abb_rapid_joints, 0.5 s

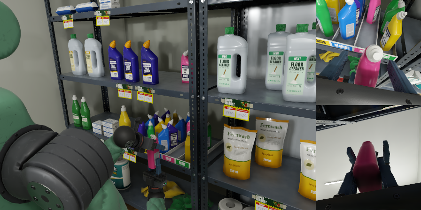R joints 14 7 -24 83 12 88 -39, 701 -102 66, 0 0 100, 28 96 0, 36. L joints 26 4 -43 122 -9 -87 31, 714 -105 130, 82 -20 -53, -24 -97 0, 77. Torso joints 694. Base. Camera -236 -583 642, 86 41 -29, 41 -91 -6
T_ROB_R: MoveAbsJ [13.9,6.6,-24.4,82.6,11.6,87.7,-39.5], vmax, fine, tool0;
T_ROB_R: g_MoveTo 35.9;
T_ROB_L: MoveAbsJ [26.1,4.5,-43.0,121.5,-8.8,-87.1,31.3], vmax, fine, tool0;
T_ROB_L: g_MoveTo 76.9;
Set_torso [694.0];
Set_base [0.0,0.0,0.0];

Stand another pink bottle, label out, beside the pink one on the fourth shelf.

T_ROB_R: MoveAbsJ [20.0,16.2,-39.3,82.7,24.6,91.5,7.2], vmax, fine, tool0;
T_ROB_R: g_MoveTo 26.4;
T_ROB_L: MoveAbsJ [24.8,6.1,-44.1,122.3,-11.9,-80.7,32.2], vmax, fine, tool0;
Set_base [-0.1,-0.1,0.0];
